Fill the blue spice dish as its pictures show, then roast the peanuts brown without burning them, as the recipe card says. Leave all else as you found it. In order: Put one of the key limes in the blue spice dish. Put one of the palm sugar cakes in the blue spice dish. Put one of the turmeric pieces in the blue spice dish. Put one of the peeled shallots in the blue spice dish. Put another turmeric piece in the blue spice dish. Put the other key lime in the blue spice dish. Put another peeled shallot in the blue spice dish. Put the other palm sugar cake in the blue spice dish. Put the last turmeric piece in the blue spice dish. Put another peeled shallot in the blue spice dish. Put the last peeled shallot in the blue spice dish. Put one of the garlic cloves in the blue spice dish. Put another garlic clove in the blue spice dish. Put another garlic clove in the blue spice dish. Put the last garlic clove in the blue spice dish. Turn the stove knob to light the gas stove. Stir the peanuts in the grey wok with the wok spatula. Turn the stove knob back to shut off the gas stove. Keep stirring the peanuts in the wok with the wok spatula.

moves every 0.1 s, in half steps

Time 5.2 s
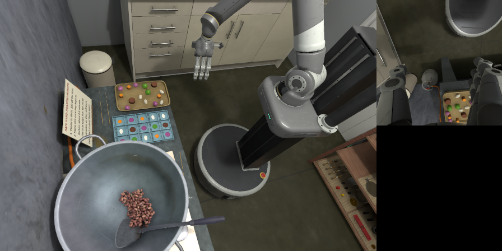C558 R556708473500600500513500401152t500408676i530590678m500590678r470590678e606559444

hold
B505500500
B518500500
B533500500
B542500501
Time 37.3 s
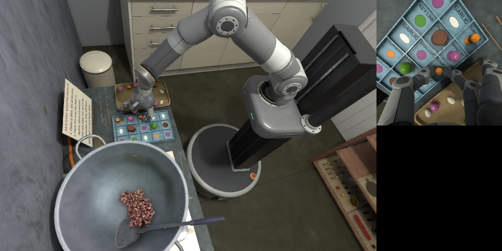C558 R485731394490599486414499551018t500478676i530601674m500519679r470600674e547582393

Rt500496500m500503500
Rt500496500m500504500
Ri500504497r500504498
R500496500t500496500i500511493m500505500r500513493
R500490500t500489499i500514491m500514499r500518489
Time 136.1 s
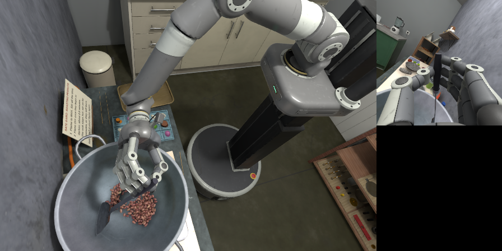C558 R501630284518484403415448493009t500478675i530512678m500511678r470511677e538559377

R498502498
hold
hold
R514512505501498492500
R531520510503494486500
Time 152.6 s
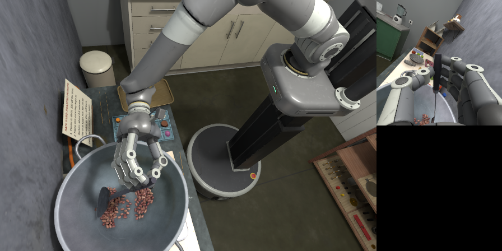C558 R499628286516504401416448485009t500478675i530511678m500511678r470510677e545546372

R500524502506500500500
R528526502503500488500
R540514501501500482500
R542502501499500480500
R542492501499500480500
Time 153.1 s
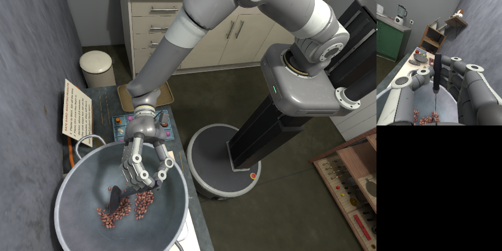C558 R506633287516505401411457483009t500478675i530511678m500511678r470511677e545546372

R540486499501500480500e512478499
R538476499503500480500e516472499
R536466499505498482500e522462502
R530458502511498483500
R526452500517500485500
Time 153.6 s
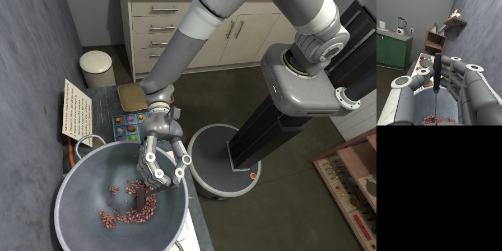C558 R515625287517506402405475482009t500478675i530511677m500511678r470511677e551536373

R526454498519502487500
R528462498521500486500
R526474500521502486500
R520490501519502489500
R498522502508500499500i500485494r500485493
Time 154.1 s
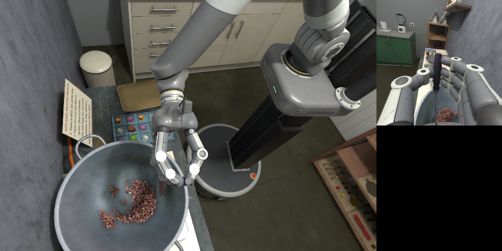C558 R522617287517523404402491481009t500478675i530511677m500511678r470511678e564521372

R478552500497496512500
R464554501493496517500
R464538503493496519500e467544486
R470526504493496521500
R468522502493496519500
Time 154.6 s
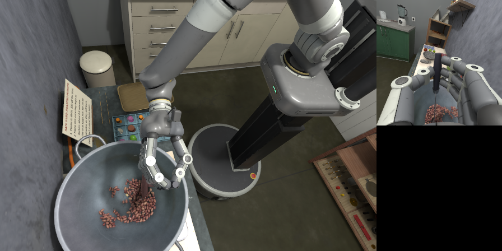C558 R515629287517520404406476478009t500478675i530511678m500511678r470510677e555532369

R464518501493498519500
R466510500491498519500
R476486502485500515500
R484470499481500509500
R486478497476500508500
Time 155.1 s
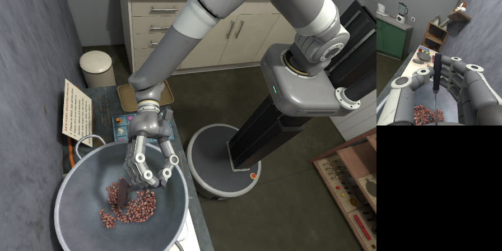C558 R507628287517511402410460480009t500478675i530511678m500511678r470510677e549539371

R484496497473500508500
R484504495471502508500
R483506493471502508500
R483512491473502508500
R485520489475502508500
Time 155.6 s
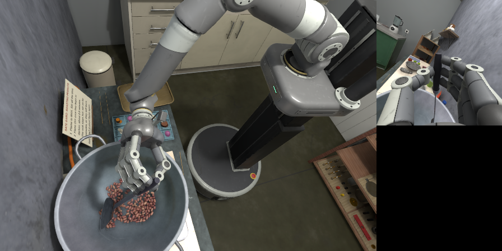C558 R502628285516486402414450493009t500478675i530512678m500511678r470510677e540555377

R491516493484502505500
R498506498
hold
hold
R514510503502496494500
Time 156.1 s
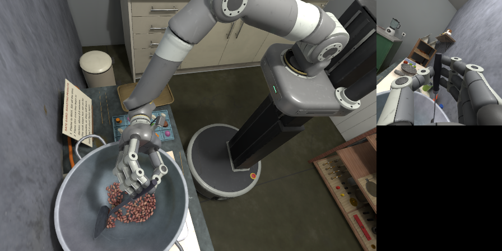C558 R501630284515480403415448497009t500478675i530512678m500511678r470510677e537561377

R529520508505494488500e500500496
R535512510507496483500e506486496
R537498507507496483500e510472499
R535490508509496483500
R532484506509496483500
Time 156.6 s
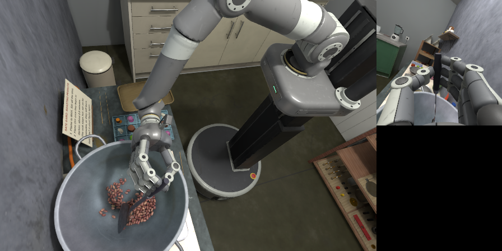C558 R510632286516484403408461491009t500478675i530511678m500511678r470511677e539556377

R530470504509496485500
R528456502509496485500
R526452502509496485500
R526456502509498485500
R528462502511498485500
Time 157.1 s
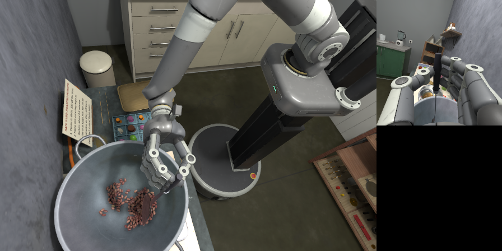C558 R518621287517490402404477486009t500478675i530511678m500511678r470511677e546541379

R530466500511498483500
R528478500511498483500e530460494
R524494500509498487500
R502524498506500500500
R478548500501500514500
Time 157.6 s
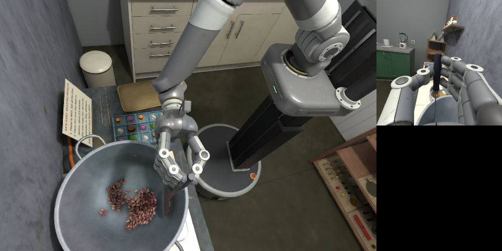C558 R524619286517498401402489483009t500478675i530511678m500511678r470511677e552533377

R466548500499498518500
R466536500499500518500
R468528502501500520500
R468522500501500520500
R466518498501502518500
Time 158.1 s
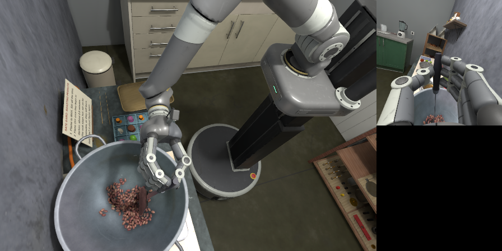C558 R514629287518501402406471483009t500478675i530512678m500511678r470510677e546543375

R466514500501502518500i500483492m500481491r500487494
R470496502503502518500e503500488
R474480502507500516500
R476474502513500513500
R476478504517500513500
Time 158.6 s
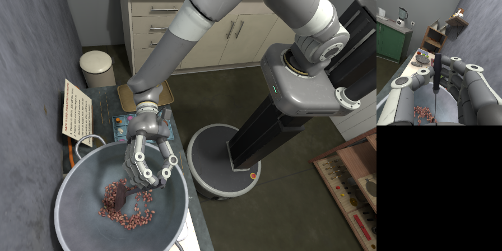C558 R506628287517509402411459481009t500478675i530511678m500511678r470511677e548540372

R476484508521500513500
R475490508521500513500
R475500508521498513500
R481512509519498511500
R502524504508500499500
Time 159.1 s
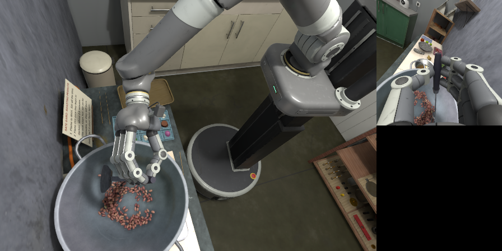C558 R499628289516529406416454471009t500478675i530511678m500511678r470511677e553534368

R528528494497502488500
R537520491493504482500
R538506493493506482500
R538496495493504482500
R536490497491502483500e502496504
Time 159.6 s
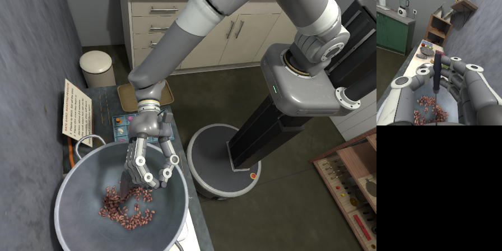C558 R509631287517521404409466476009t500478675i530511678m500511678r470511677e552536370

R534482498491502483500
R530474496489502485500
R524464498483502487500
R520460501479500489500
R518470501475500490500
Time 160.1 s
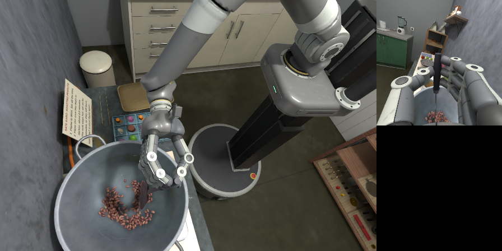C558 R516623287517506402405476482009t500478675i530511678m500511678r470511677e552534374

R520480501473500490500
R520484501473498490500
R520484501473498490500
R520490499475498490500
R518498499477498490500
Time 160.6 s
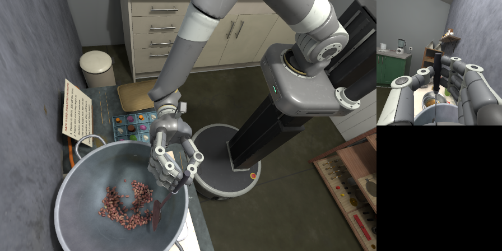C558 R522618286517480403403482487009t500478675i530511678m500511678r470511677e544543381

R510500499485498493500
hold
hold
hold
hold
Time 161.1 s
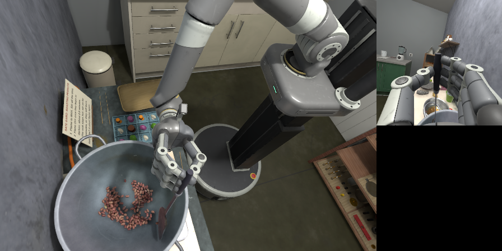C558 R523618286517474405402484487009t500478675i530511678m500511678r470511677e542547382

R500500500498500500500
hold
R496506502500500502500
R484532503503500508500e493520486
R472554504505500514500
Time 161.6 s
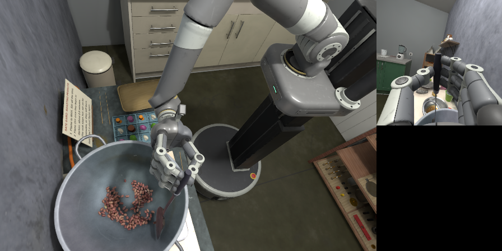C558 R521621287518475405403481487009t500478675i530511678m500511678r470511677e541549381

R466548500507502518500
R466534500507504520500
R468524500507504520500
R468518498507504518500
R464512497507504518500
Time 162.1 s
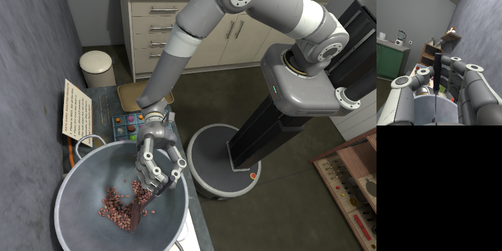C558 R512631287519484403407466487009t500478675i530511678m500511678r470511677e539555377

R466502498509504519500
R470480500509502517500
R474466502509502515500
R470474502511502515500
R466490500513502517500e515478479
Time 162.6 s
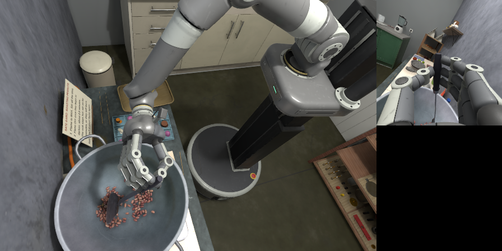C558 R503627287519496402413453485009t500478675i530511678m500511678r470511677e543549375

R466506500513502517500
R474520502511502513500
R502526502506500500500
R530524502501500486500r500487495
R542514501501502482500
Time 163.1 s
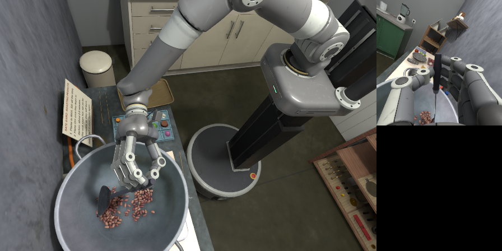C558 R501632287519504402415451482009t500478675i530511678m500511678r470511677e543549372

R542500501501500482500
R542490501501500480500
R540486501501500480500
R538476501501498480500
R534466502505498482500e522462500
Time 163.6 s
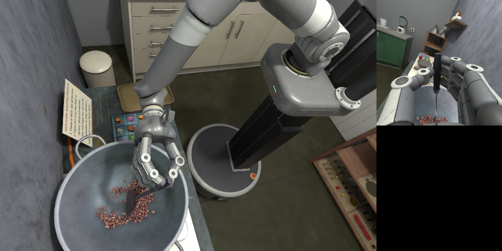C558 R512630287519501402407468482009t500478675i530511677m500511678r470511678e546543374

R528456502511500485500e540442495
R526450500517500487500
R526454498521500486500
R526464500523500486500
R526476500521502486500
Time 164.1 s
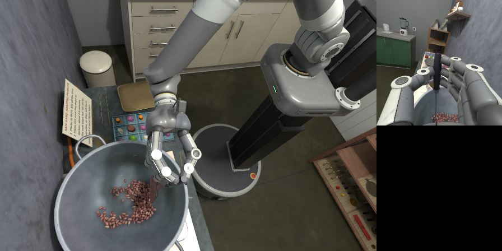C558 R520618287519515403403485479009t500478675i530511678m500511678r470511678e559526372

R520492501517502489500
R498526500506498502500
R476552500497496512500
R464552501493496517500
R464538503493496519500
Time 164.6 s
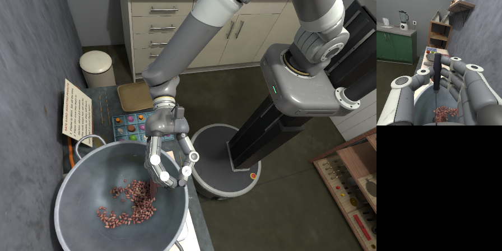C558 R518626287519520404404483477009t500478675i530511678m500511678r470511678e557529370

R468526502493496521500e473538490
R468520502493498519500e477534492
R464518501493498519500e478532498
R466510502489498517500e478530504
R476486502485500513500
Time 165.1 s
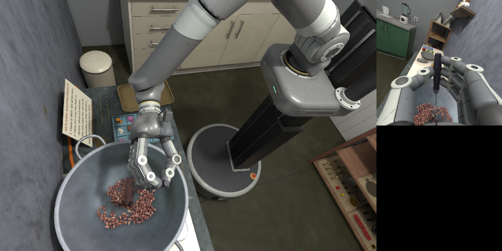C558 R508631287519516403409465476009t500478675i530511678m500511678r470511678e550539370

R484470497481500509500
R486480495475500508500
R486496495471500508500
R482504495471502508500
R483506493471502508500
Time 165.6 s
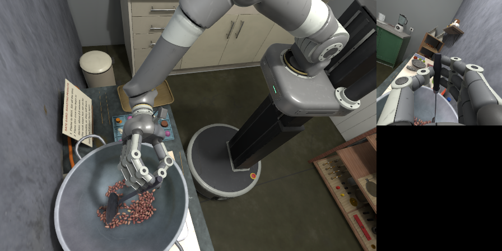C558 R504627286519494402413453486009t500478675i530511678m500511678r470511678e542549375

R485514489473502508500
R485520489476502508500
R491514493486502505500
hold
hold
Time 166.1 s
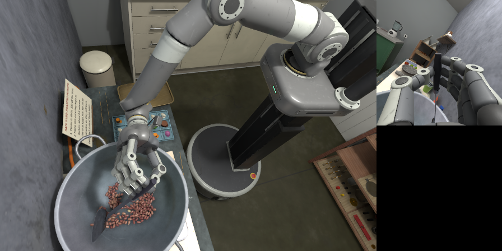C558 R501630284518479404415447495009t500478675i530511678m500511678r470511677e537563377

hold
hold
hold
hold
R516510505504500494500
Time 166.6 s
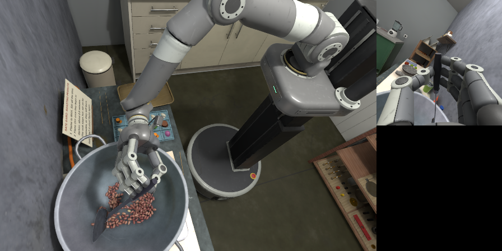C558 R501630284518479404415448495009t500478675i530511678m500511678r470511677e537562377

R531520508507500485500
R535512508509500483500
R535498508509498483500
R534490506509496483500e514466493
R532484504509494483500
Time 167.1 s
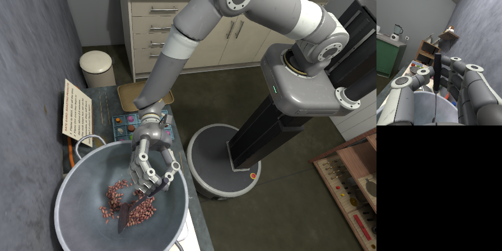C558 R510632286516484403408462491009t500478675i530511678m500511678r470511678e539556377

R530468502509496485500
R528454504509496487500
R528452504509496485500
R526458502509498485500
R528462500511498485500
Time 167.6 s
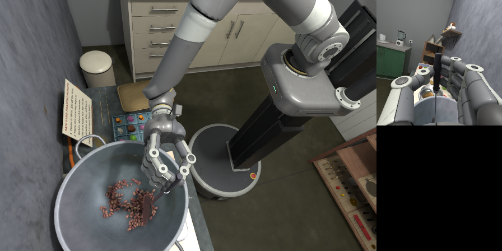C558 R518622287517491402404477486009t500478675i530511678m500511678r470511678e546541378

R530466500511498483500
R530478500511498483500
R524494500509498487500
R500522500506500500500e499504486
R478548500503500512500e481534481
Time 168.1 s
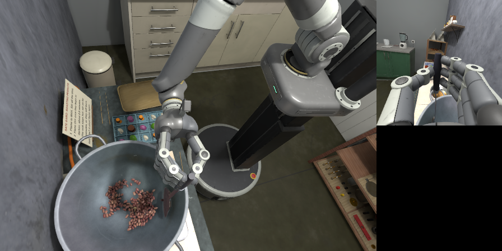C558 R524619287517498401402489483009t500478675i530511678m500511678r470511678e552533377

R468548498499500518500e475542486
R466536500499500520500
R468526502499500520500
R468522502501500518500
R466520500501502518500
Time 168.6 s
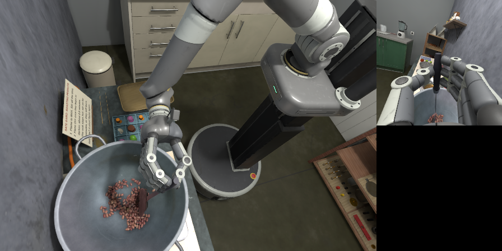C558 R514629287518501402405472483009t500478675i530511678m500511678r470511678e546542374

R466514500501502518500
R470498500503500516500
R472482502505500516500
R476474502513500513500
R480476503519500513500
